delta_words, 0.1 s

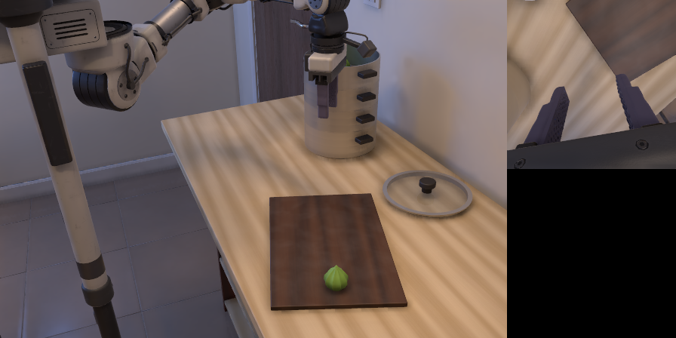R 130 422 1013, 1 100 0, -40 0 -92, 52. Base. Camera 644, -3 48 87, 100 6 0

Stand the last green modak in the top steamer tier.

R left 3 down 25 near 55 ccw 1 B500500500
